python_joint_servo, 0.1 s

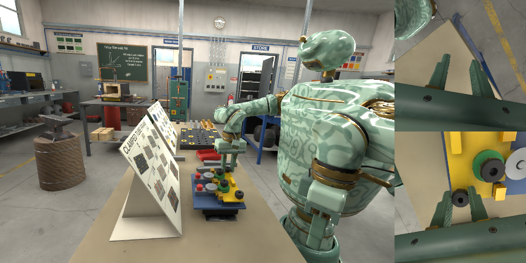R joints 83 15 -81 108 -146 123 130, 401 -8 935, 0 0 -100, 99 14 0, 26. L joints 91 89 -80 137 129 -113 -142, 321 360 986, 0 1 -100, 74 68 0, 33. Torso joints 302. Base. Camera 590 623 1264, -9 -96 -27, -100 8 5
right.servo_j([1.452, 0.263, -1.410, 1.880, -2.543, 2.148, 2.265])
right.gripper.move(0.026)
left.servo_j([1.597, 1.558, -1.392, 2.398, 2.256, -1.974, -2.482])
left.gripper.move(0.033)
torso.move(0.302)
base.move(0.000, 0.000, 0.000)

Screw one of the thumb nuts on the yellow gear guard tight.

right.servo_j([1.408, 0.265, -1.368, 1.884, -2.605, 2.198, 2.519])
right.gripper.move(0.036)
left.servo_j([1.596, 1.557, -1.392, 2.397, 2.254, -1.974, -2.482])
